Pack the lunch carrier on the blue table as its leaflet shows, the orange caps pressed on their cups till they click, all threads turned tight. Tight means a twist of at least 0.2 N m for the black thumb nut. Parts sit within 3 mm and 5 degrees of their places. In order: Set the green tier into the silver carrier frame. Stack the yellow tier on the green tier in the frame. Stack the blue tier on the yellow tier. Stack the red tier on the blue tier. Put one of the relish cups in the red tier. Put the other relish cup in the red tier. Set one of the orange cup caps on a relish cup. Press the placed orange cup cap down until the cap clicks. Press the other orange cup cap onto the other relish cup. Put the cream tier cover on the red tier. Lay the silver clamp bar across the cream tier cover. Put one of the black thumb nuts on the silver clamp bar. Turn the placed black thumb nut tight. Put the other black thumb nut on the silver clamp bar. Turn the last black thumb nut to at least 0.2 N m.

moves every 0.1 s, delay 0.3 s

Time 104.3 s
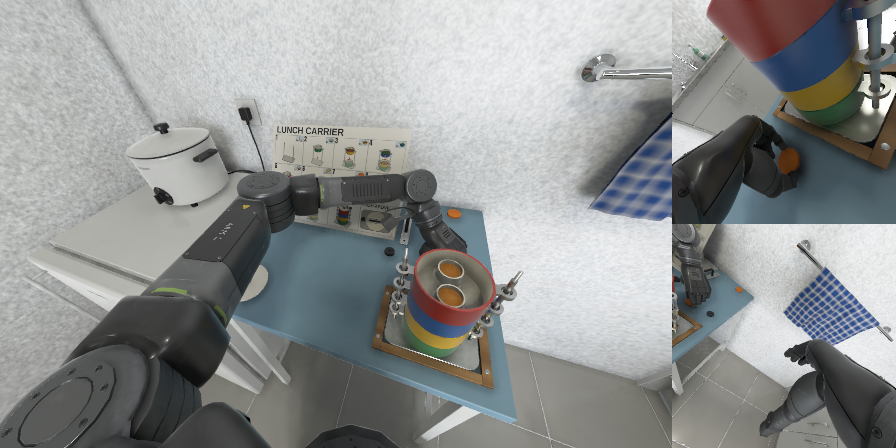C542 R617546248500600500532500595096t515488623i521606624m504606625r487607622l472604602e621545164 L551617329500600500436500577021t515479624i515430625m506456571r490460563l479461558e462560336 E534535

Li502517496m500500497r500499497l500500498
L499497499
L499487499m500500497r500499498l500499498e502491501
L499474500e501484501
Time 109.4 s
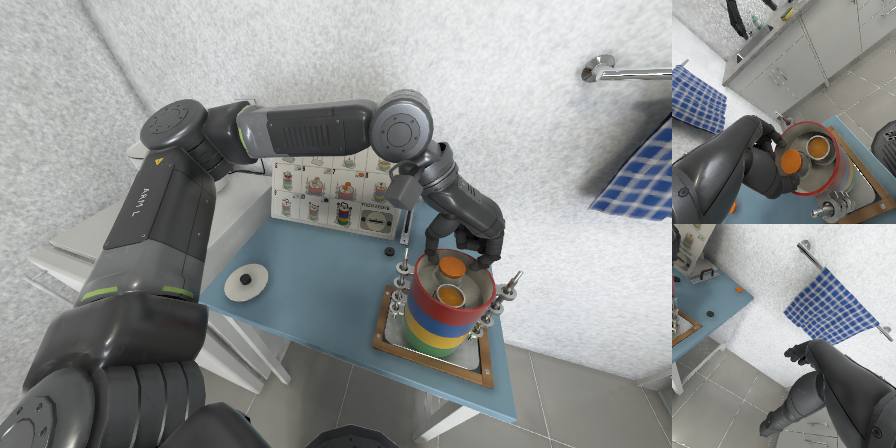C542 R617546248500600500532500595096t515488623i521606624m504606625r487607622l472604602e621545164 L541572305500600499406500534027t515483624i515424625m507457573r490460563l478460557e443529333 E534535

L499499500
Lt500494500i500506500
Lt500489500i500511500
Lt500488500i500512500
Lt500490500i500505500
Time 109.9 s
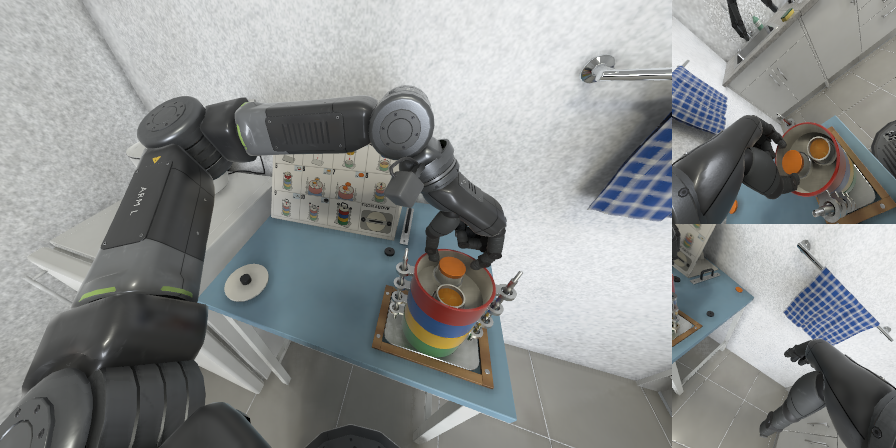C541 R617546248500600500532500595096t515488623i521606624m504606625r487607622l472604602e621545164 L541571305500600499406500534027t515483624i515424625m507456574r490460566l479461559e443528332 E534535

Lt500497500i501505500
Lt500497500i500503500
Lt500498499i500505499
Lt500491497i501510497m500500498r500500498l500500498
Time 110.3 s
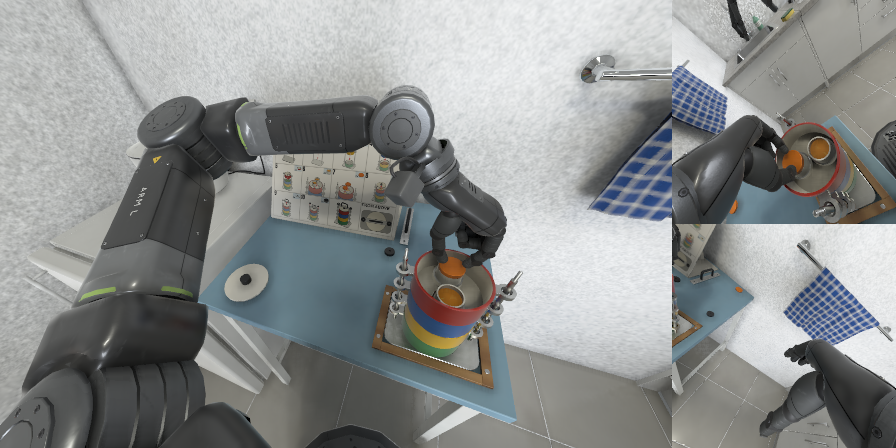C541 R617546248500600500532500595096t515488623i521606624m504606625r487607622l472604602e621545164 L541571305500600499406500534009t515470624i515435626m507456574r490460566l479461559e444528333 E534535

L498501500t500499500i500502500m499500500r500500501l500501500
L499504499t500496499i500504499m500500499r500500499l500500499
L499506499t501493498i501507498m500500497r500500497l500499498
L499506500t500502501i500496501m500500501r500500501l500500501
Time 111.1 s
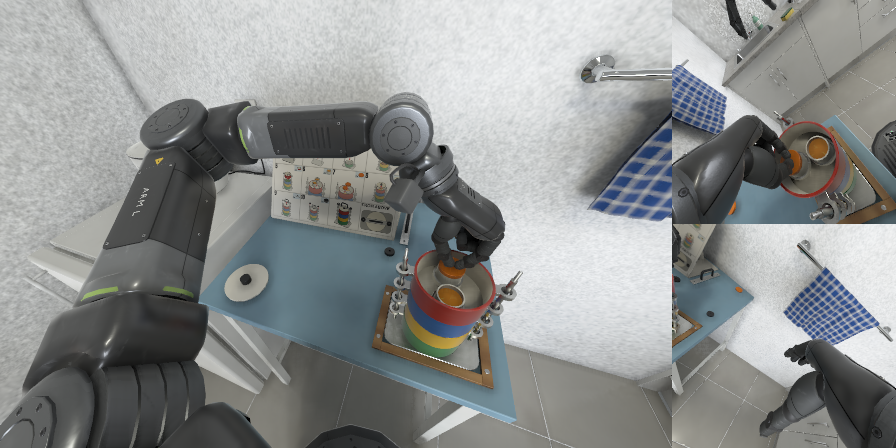C541 R617546248500600500532500595096t515488623i521606624m504606625r487607622l472604602e621545164 L542573305501600499406501534000t516461622i517447623m506457573r490460565l479461558e444529333 E534535

Lt499512503i498488503
Lt499513503i498487503
Lt499514503i498487503
L497507501t499515503i498486502
L497498501i498486502
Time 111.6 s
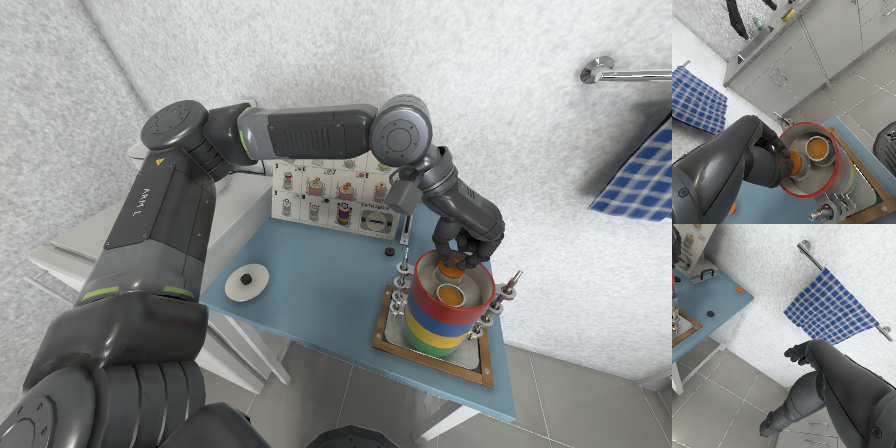C541 R617546248500600500532500595096t515488623i521606624m504606625r487607622l472604602e621545165 L542573305501600499406501534000t516462623i516444624m506457574r490460566l478461559e444530333 E534535

L496486502t499514503
L488473507i499494501e490490495
L477465512t500497499i500505499
L464470519t501491498i501509499
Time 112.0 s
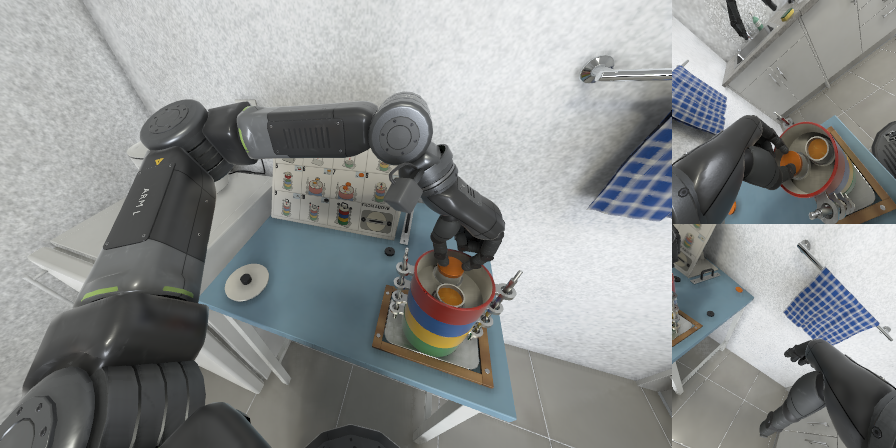C541 R617546248500600500532500595096t515488623i521606624m504606625r487607622l472604602e621545164 L541573305500600499406500534013t515472625i515432626m506456575r490460566l478461559e444529333 E534535

L455478524t501491498
L451484527e457510491
L450486527500499501500e458510489
L451485527e462510488
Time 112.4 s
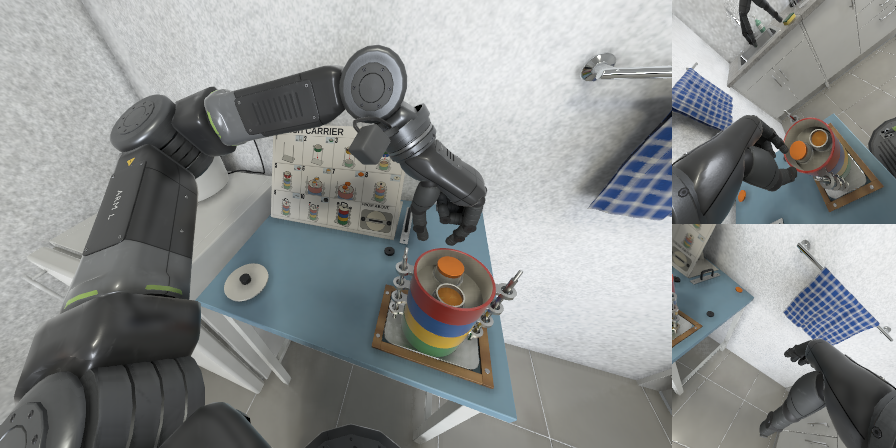C542 R617545248500600500532500595096t515488623i521606624m504606625r487607622l472604602e621544164 L534562309500600500406501534012t515473625i515434626m506457574r490460566l478461559e436527331 E534535

L451485527e464511487
L451485527
L451485527
L451485527500499500500
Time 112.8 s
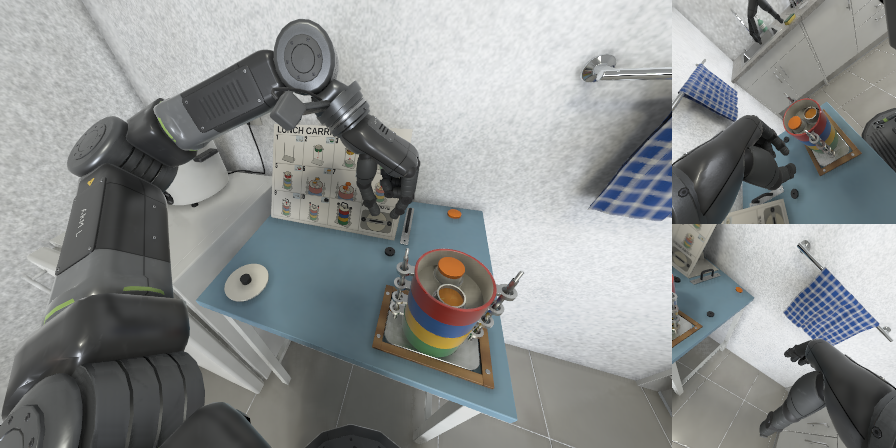C542 R617545248500600500532500595096t515488623i521606624m504606625r487607622l472604602e621544164 L516557320501600500406501533006t515468624i515438626m506457574r490460566l478461559e420532327 E534535

L451486527
L453486526
L456487525
L464489521e490500492
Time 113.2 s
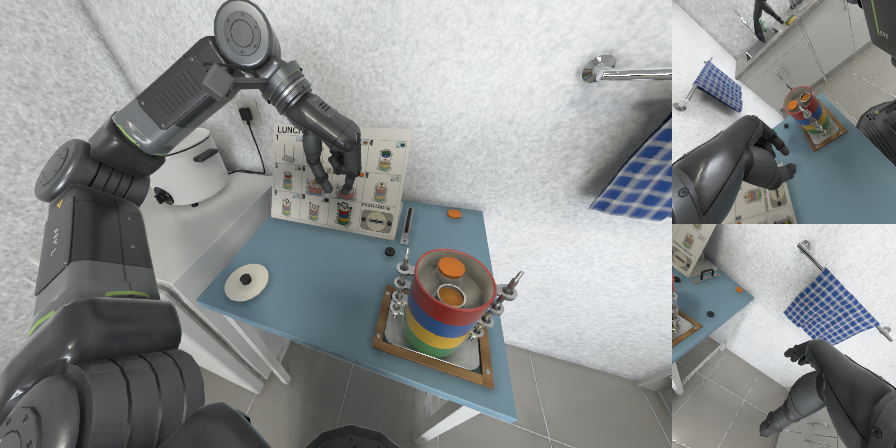C542 R617546248500600500532500595096t515488623i521606624m504606625r487607622l472604602e621545164 L494550332501600499405501533005t515468624i515438626m506457574r490460566l478461559e408536322 E534535

L473492515e493499494
L485494508
hold
hold
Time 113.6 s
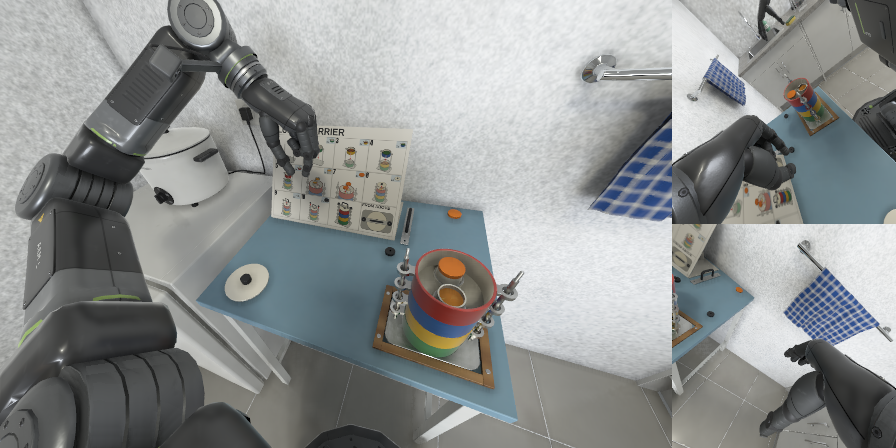C542 R617545248500600500532500595096t515488623i521606624m504606625r487607622l472604602e622544164 L478546340501600499405501532005t515468624i515438626m506457574r490460566l478461559e402539318 E534535

hold
hold
hold
hold
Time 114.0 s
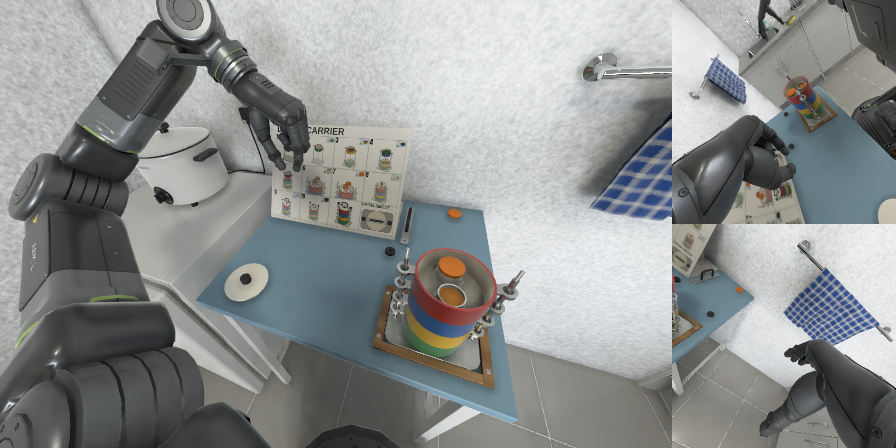C542 R617545248500600500532500595096t515488623i521606624m504606625r487607622l472604602e622544164 L476545342501600499405501532005t515468624i515438626m506457574r490460566l478461559e401539317 E534535

L501500499
hold
hold
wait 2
B499499505
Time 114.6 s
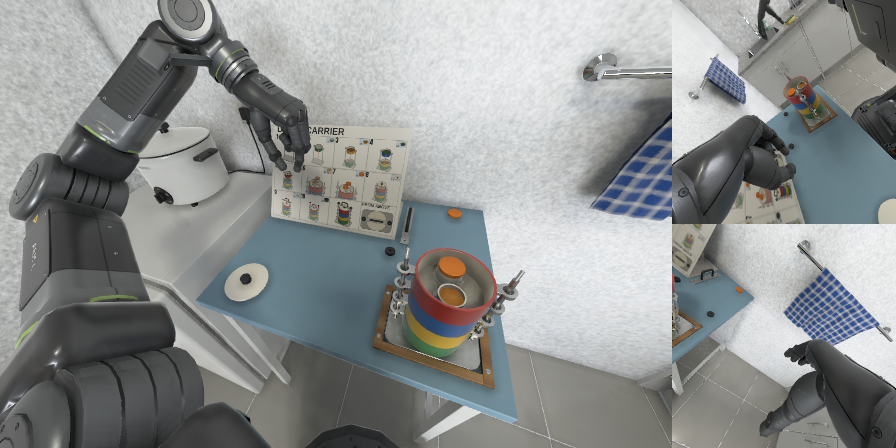C542 R617545248500600500532500595096t515488623i521606624m504606625r487607622l472604602e622544164 L476545342501600500405501532005t515468624i515438626m506457574r490460566l478461559e401539317 E534535

B498498514
L500499499 B496496524
B495494533
B493492543
B492490552
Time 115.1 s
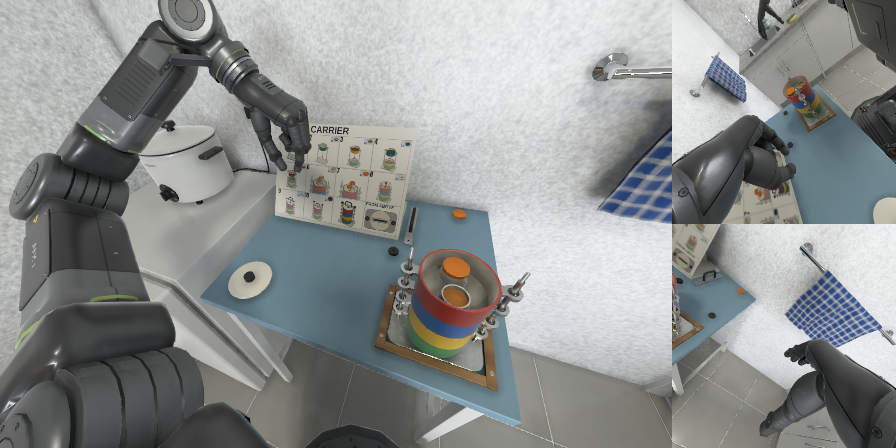C542 R617545248500600500532500595096t515488623i521606624m504606625r487607622l472604602e621544163 L476545342500600499405501532005t515468624i515438626m506457574r490460566l478461559e402539318 E534535

B491488560
B490487566
B489487572
B489486577
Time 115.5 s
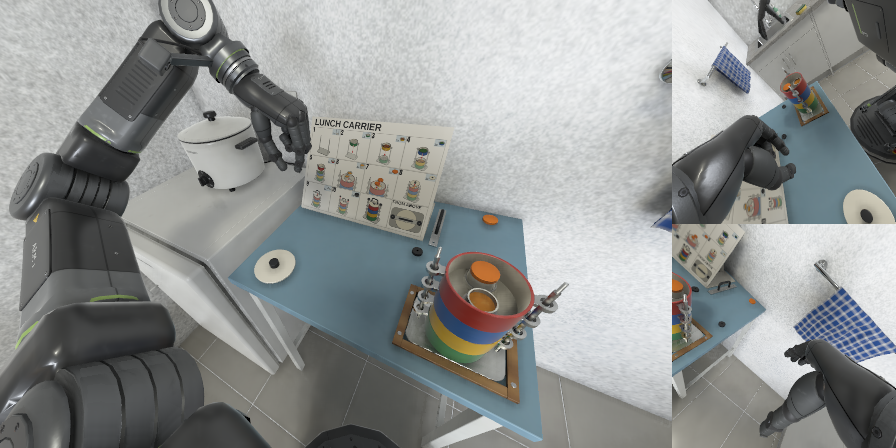C542 R617545248500600500532500595096t515488623i521606624m504606625r487607622l472604602e620544162 L476545342501600499405501532005t515468624i515438626m506457574r490460566l478461559e404539320 E534535

B489485580
B488484583
B488484582
B488485582
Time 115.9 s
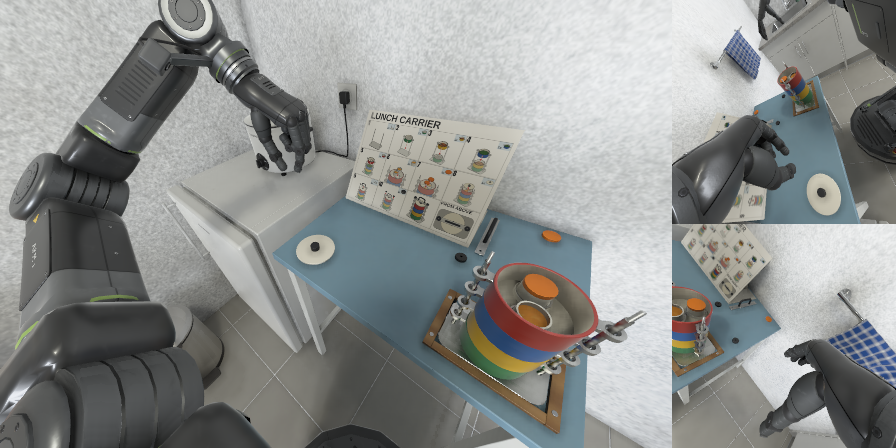C542 R617545248500600500532500595096t515488623i521606624m504606625r487607622l472604602e622544164 L476545342501600499405501532005t515468624i515438626m506457574r490460566l478461559e402539317 E534535

B488485581
B488485579
B489486574
B490487569
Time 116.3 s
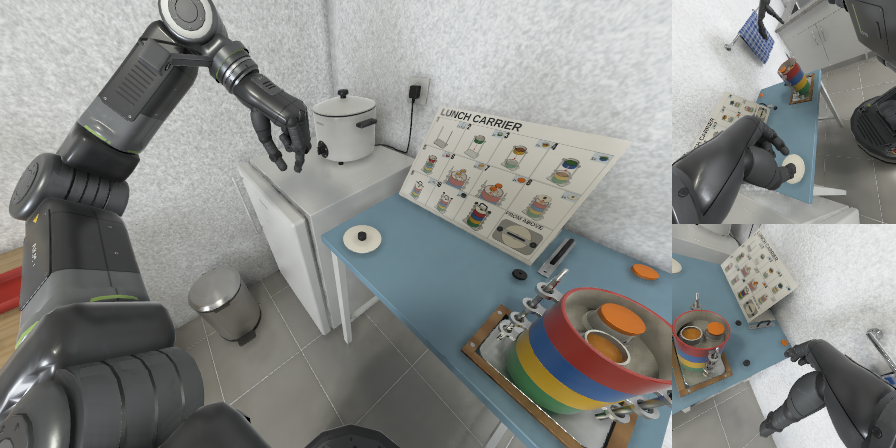C542 R617545248500600500532500595096t515488623i521606624m504606625r487607622l472604602e622544164 L476545342501600500405501532005t515468624i515438626m506457574r490460566l478461559e401539317 E534535

B491489561
B492490554
B493492546
B494493538
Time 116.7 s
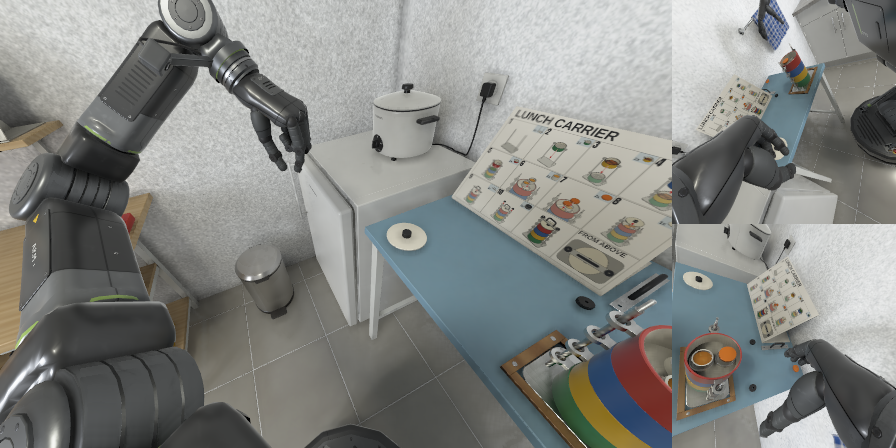C542 R617545248500600500532500595096t515488623i521606624m504606625r487607622l472604602e620544162 L476545342501600500405501532005t515468624i515438626m506457574r490460566l478461559e404539320 E534535

B495495528
B497496518
hold
hold
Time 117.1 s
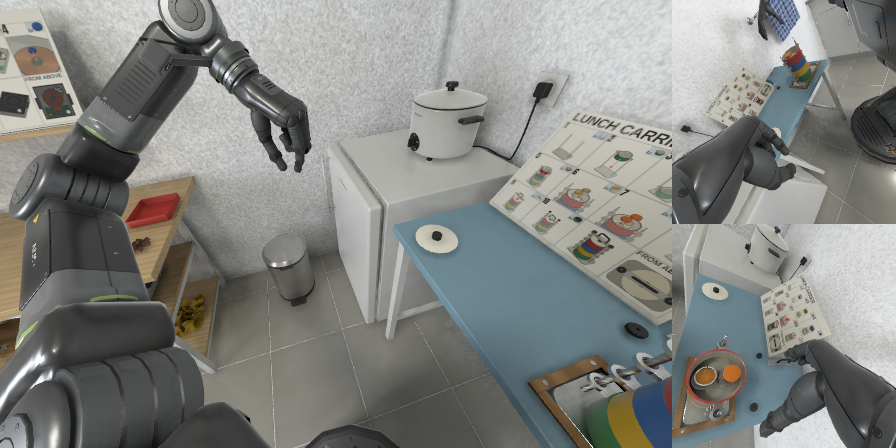C542 R617545248500600500532500595096t515488623i521606624m504606625r487607622l472604602e621544163 L476545342501600500405501532005t515468624i515438626m506457574r490460566l478461559e402539319 E534535

hold
hold
hold
hold
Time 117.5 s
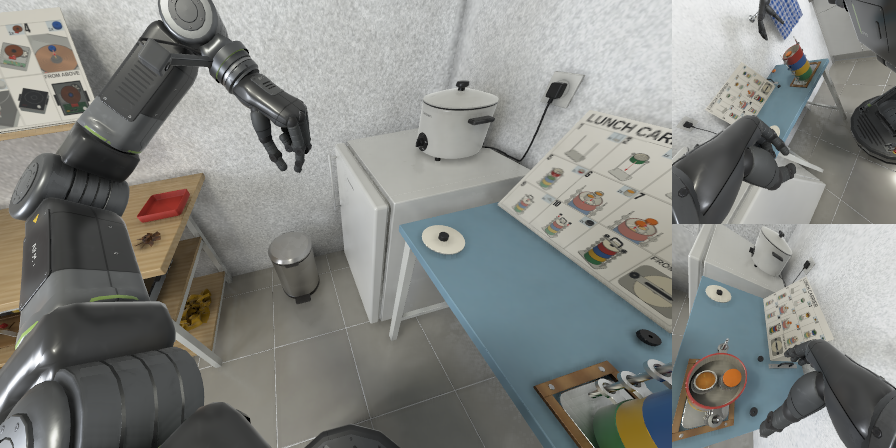C542 R617545248500600500532500595096t515488623i521606624m504606625r487607622l472604602e622544164 L476545342501600500405501532005t515468624i515438626m506457574r490460566l478461559e401539317 E534535

E494500
E475500
E444500
E410500
E380500
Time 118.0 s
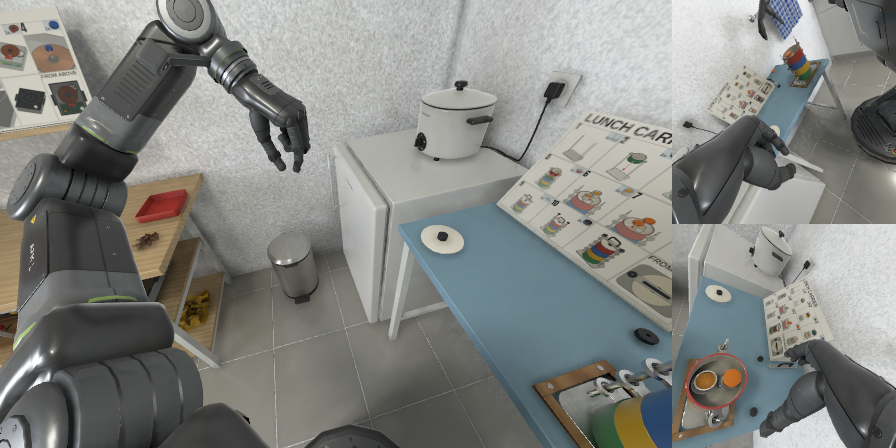C542 R617545250500600500531500595096t515488623i521606624m504606625r487607622l472604602e622544166 L475545341501600500405501531005t515468624i515438626m506457574r490460566l478461559e400539316 E533535

E360500
E351500
E357500
E374500
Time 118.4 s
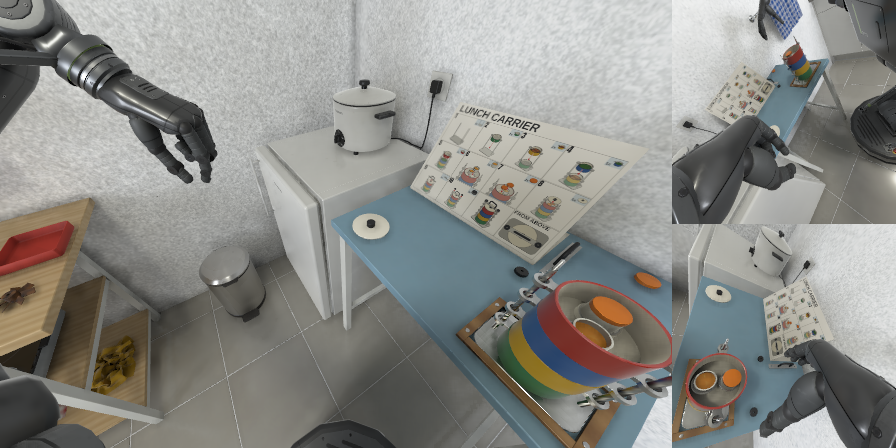C543 R605545283500600500502500600096t515488623i521606624m504606625r487607622l472604602e635544204 L442544329501600500400501502005t515468624i515438626m506457574r490460566l478461559e379538282 E516535

E402500
E438500
hold
hold
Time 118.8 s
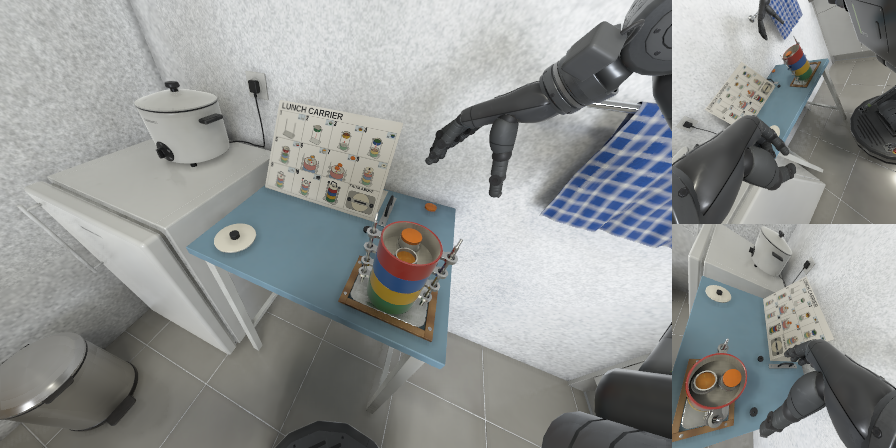C543 R555545332500600500444500583096t515488623i521606624m504606625r487607622l472604602e624544285 L395544277501600500417501445005t515468624i515438626m506457574r490460566l478461559e369538203 E481535

hold
hold
hold
hold
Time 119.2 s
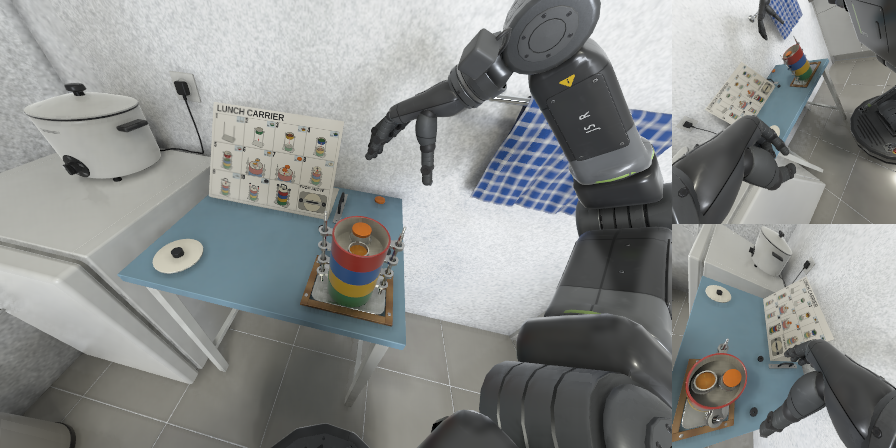C542 R531545341500600500428500569096t515488623i521606624m504606625r487607622l472604602e609544309 L387545253501600500430501428005t515468624i515438626m506457574r490460566l478461559e377538175 E469535

hold
Ri499500500m500496500
Ri497500500m500476497r500484501l500495502
Ri496500500m501449480r500456492l502471507
Ri495500500m502445456r502438465l506442491
Rm502466457r503453448l507442463
Rm501488474r502479458l505468455
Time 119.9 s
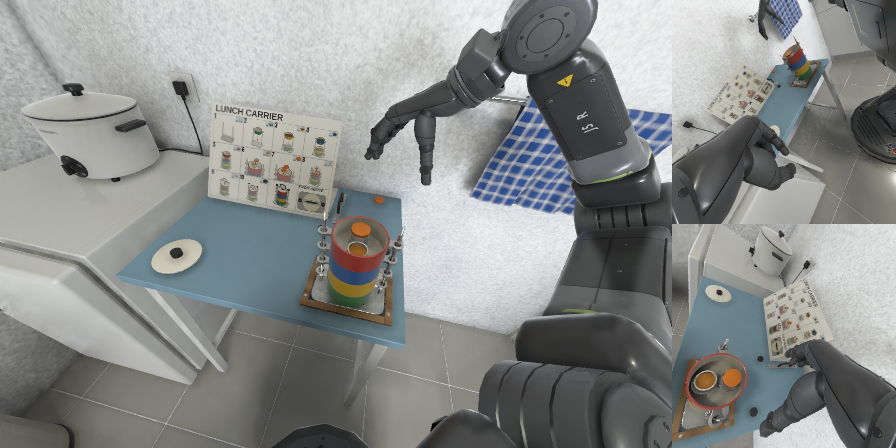C542 R531545341500600500428500569095t515488623i519606624m504590624r487596623l472600604e609544310 L387545253501600500430501428005t515468624i515438626m506457574r490460566l478461559e377538175 E469535

Rm501498492l501493470
Rm500499495l500501487
Rr500500498
R501503504500503500500t500505502i500490502r500501497
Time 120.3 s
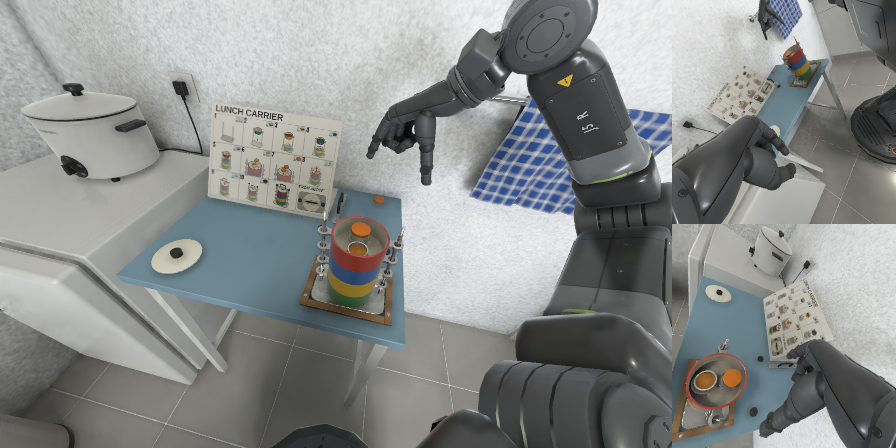C542 R531545341500600500428500569072t515488623i515605624m506544579r490540571l479538568e609544310 L387545253501600500430501428005t515468624i515438626m506457574r490460566l478461559e377538175 E469535

R504510514500510500500t500510502i500484502r500501497l500500499
R507520527500518500500t500511501i500484501
R510528538500526500500t500512500i500489500
R512533545500530500500t500510500i500496500
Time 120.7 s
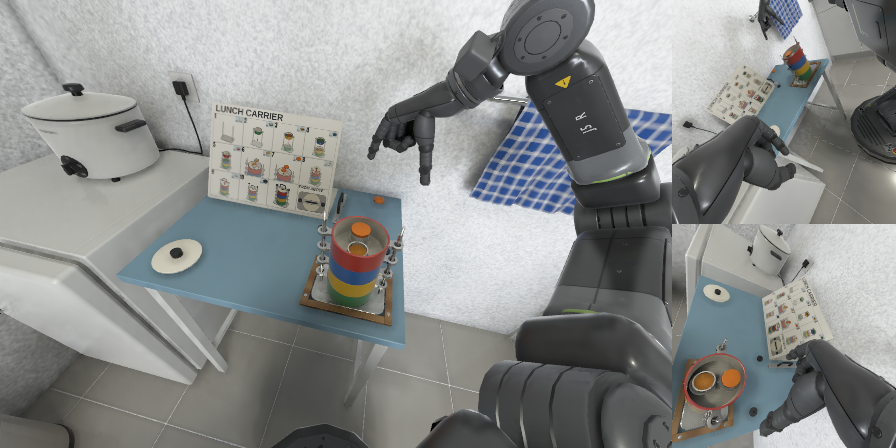C542 R531546342500600500430500571066t515490624i515599625m506543575r490540568l479539560e609544310 L387545253501600500430501428005t515468624i515438626m506457574r490460566l478461559e377538175 E469535

R513536549500533500500t500511500i500495500
R512536549501533500500t500505500i500493500m500500499r500500499l501500499
R512536549501534500500t500499500i500499500
R512536549501534500500t500502500i500499500
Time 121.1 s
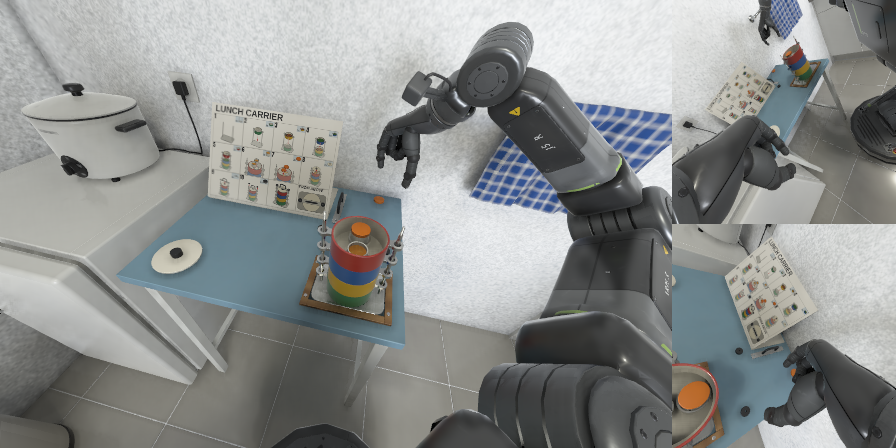C542 R535555355500600500453500588046t515504625i515586626m506543575r490540566l478539560e610547310 L387545253501600500430501428005t515468624i515438626m506457574r490460566l478461559e377538175 E469535

R513537550500534500500t500510499i501491499m500500499r500500499
R512536549501533500500t500499500i500500499m500500501r500500501e476501520
R512536549501534500500t500501500i500501500m500500501e473501521
R512536548501534499500t499498500i499506500l500500501
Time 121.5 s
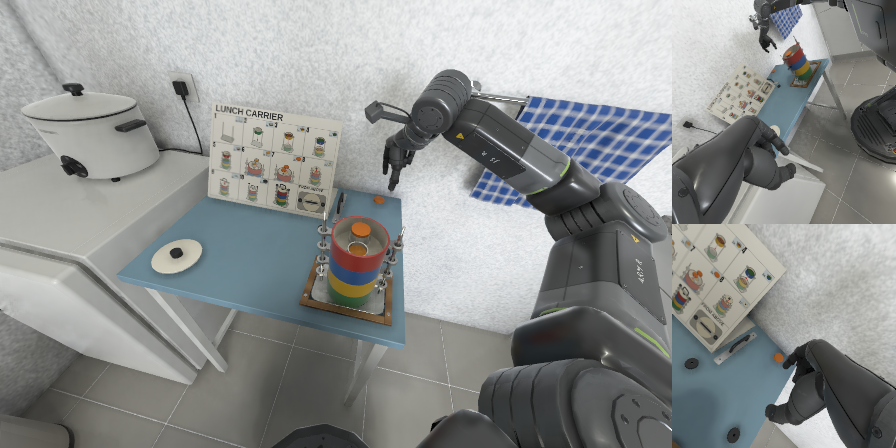C542 R540571376500600500502500600039t515509625i515582626m506543574r490540566l479539559e606549314 L387545253501600500431501428005t515468624i515438626m506457574r490460566l478461559e377538175 E469535

R513537549500534499500t500501500
R512536549501533500500i500501500
R512535548501533500500
R511532543501530500500
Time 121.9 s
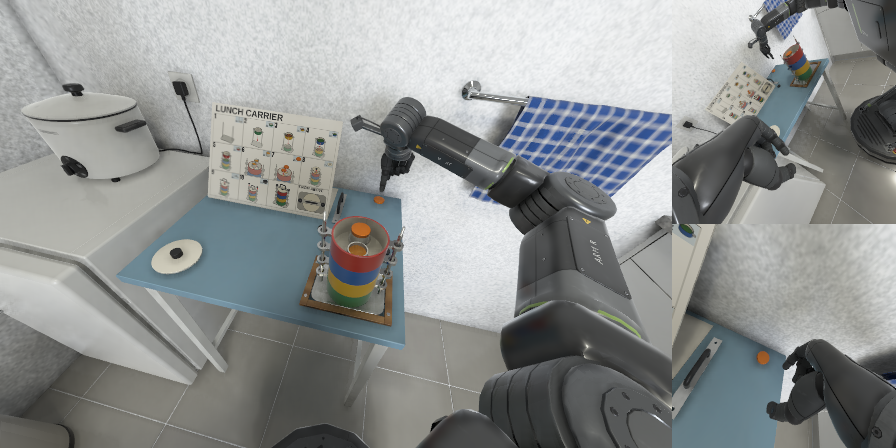C542 R545586395500600499545501589036t515512625i515582625m506543574r490540567l479539560e595549322 L387545253501600500431501428005t515468624i515438626m506457574r490460566l478461559e377538175 E469535

R508525534501524500500
R506516523501516499500r500500499
R503507510501508499500
hold
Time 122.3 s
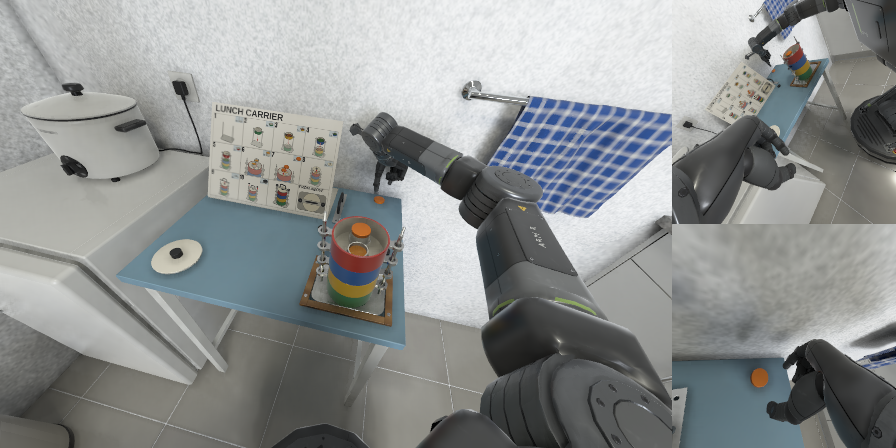C542 R549600413499600499577501564036t515511625i515582625m506543574r490540567l479539560e577553330 L387545253501600500430501428005t515468624i515438626m506457574r490460566l478461559e377538175 E469535

hold
hold
hold
hold
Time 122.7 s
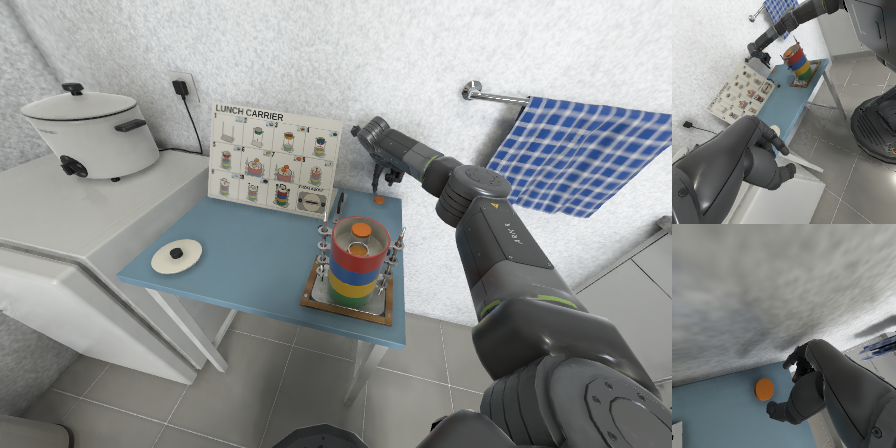C542 R550603418500600500583500555036t515511625i515582625m506543574r490540566l479539560e567554333 L387545253501600500430501428005t515468624i515438626m506457574r490460566l478461559e378538175 E469535

hold
R500498499
R500497499
hold
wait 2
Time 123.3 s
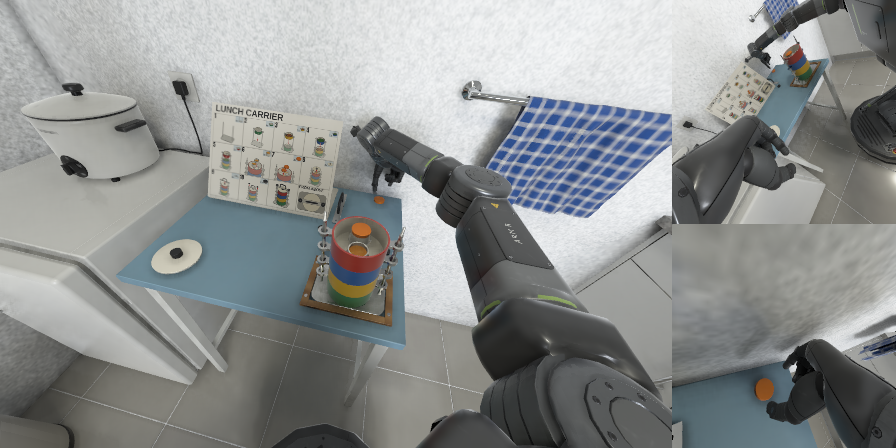C542 R550603418500600500583500555036t515511625i515582625m506543574r490540566l479539560e567554333 L387545253501600500430501428005t515468624i515438626m506457574r490460566l478461559e377538175 E469535

R501510499
R501521499
R502528499
R501527500500501501500
R500521500
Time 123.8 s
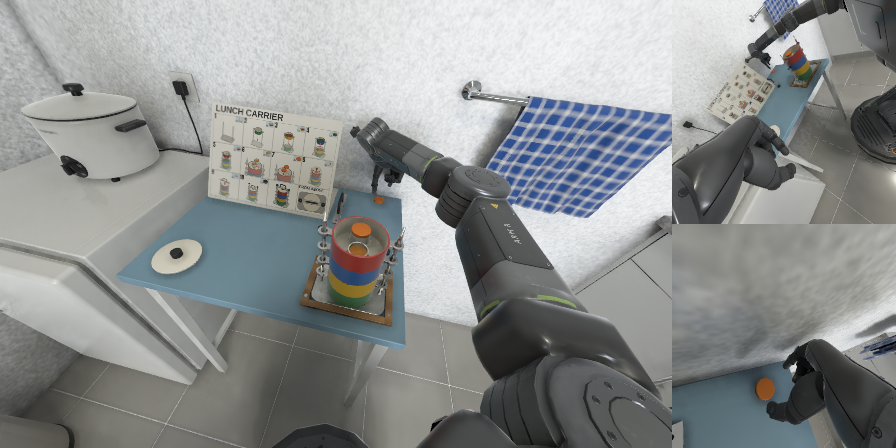C542 R550605418500600500583500555036t515511625i515582625m506543574r490540566l479539560e567555333 L387545253501600500430501428005t515468624i515438626m506457574r490460566l478461559e377538175 E469535

R500515499
R501508499
hold
hold
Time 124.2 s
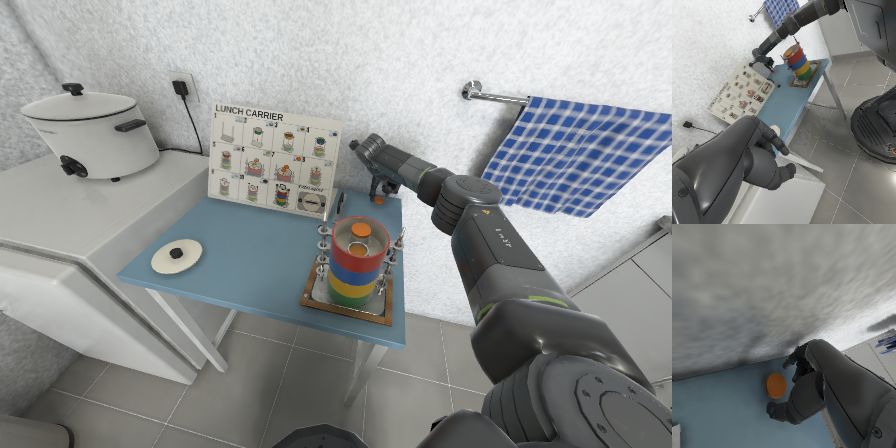C542 R550615418499600500584501555036t515511625i515582625m506543574r490540566l479539560e566559333 L387545253501600500430501428005t515468624i515438626m506457574r490460566l478461559e377538175 E469535

hold
Rt500504500i500495500
hold
Rt500504500i500495500
Rt500504500i500495500
Rt500504500
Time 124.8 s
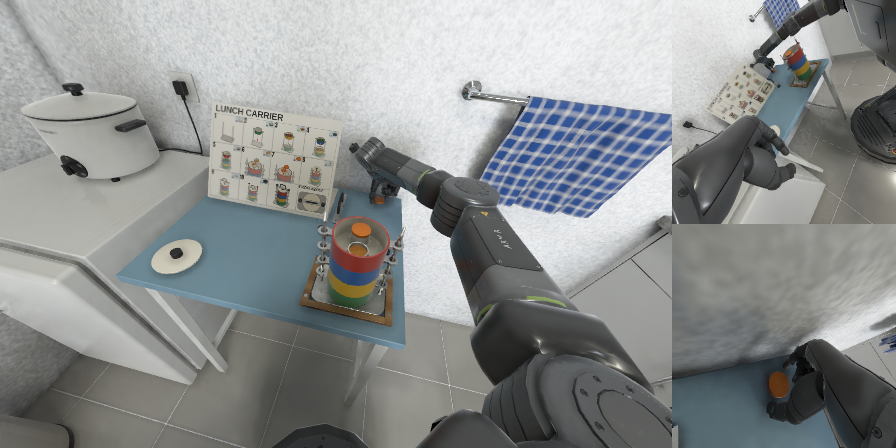C542 R550616418499600500584501555035t515512625i515581625m506543574r490540566l479539560e566560333 L387545253501600500430501428005t515468624i515438626m506457574r490460566l478461559e377538175 E469535

Rt500504500i500495500
Rt500504500i500496500
Rt500505500i500496500
Rt500501500i500499500
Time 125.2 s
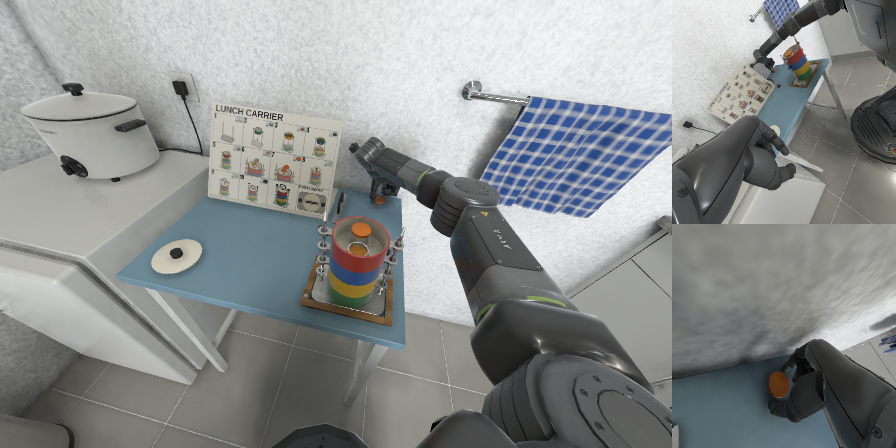C542 R550616418499600500584501555028t515517625i515575625m506543574r490540566l479539560e566560333 L387545253501600500430501428005t515468624i515438626m506457574r490460566l478461559e377538175 E469535

Rt500506499i500494499m500500499l500500499
Rt500512497i501488497m500500497r500500497l500500497
Rt501517496i502483496l501500497
Rm500500497r500500497
Rt501517496i502483496m500500497r500500497l501501497
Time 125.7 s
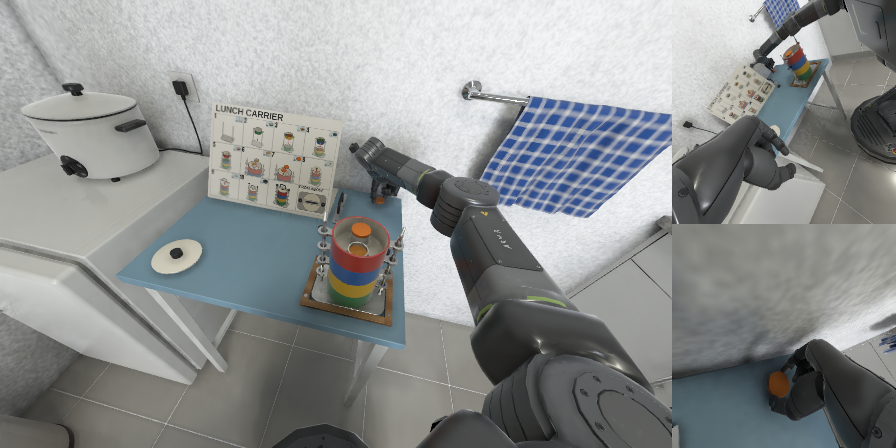C542 R550616418499600500584501555022t515521625i515572625m506543574r490540566l479539559e566560333 L387545253501600500430501428005t515468624i515438626m506457574r490460566l478461559e377538175 E469535

Rm500500497
Rm500500497r500500497
Rm500500497r500501497l500500498
R500497499
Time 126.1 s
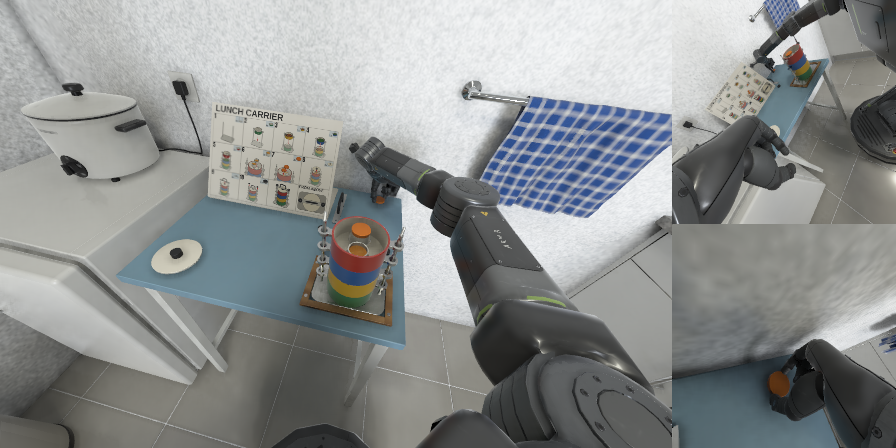C542 R550616418499600500584501555020t515522624i515571625m506543570r490540562l479539556e566560333 L387545253501600500430501428005t515468624i515438626m506457574r490460566l478461559e377538175 E469535

R500487499m500500497r500501497l500501498
R500473499
R500458496
R499450491500502500500m500501498r500501499l500501499
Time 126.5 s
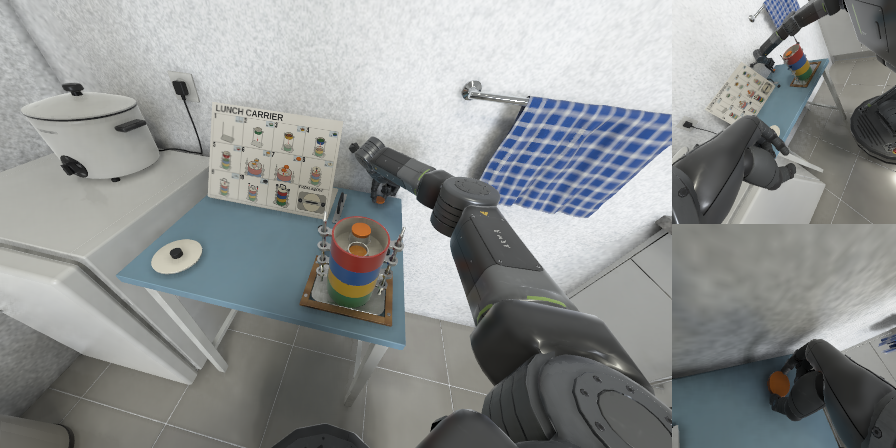C542 R550616418499600500584501555020t515522624i515571625m506543567r490541559l479540553e566560333 L387545253501600500430501428005t515468624i515438626m506457574r490460566l478461559e377538175 E469535

R495448481500504500500
R491452471500506500500
R488461461500509500500m500501499r499501499
R485470454500511500500
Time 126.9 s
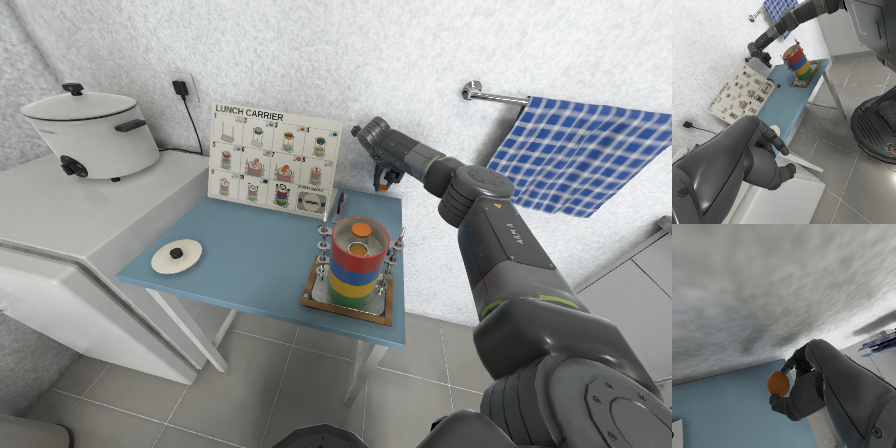C542 R550600416499600500585500553020t515522624i515571625m506544564r490541557l478541552e568554333 L387545253501600500430501428005t515468624i515438626m506457574r490460566l478461559e377538175 E469535

R484477451499511500500e511489496
R483480451499511500500e508476495
R483482450499511500500e506460492 Le500499501
R483481447499512500500e503449489 Le500500501
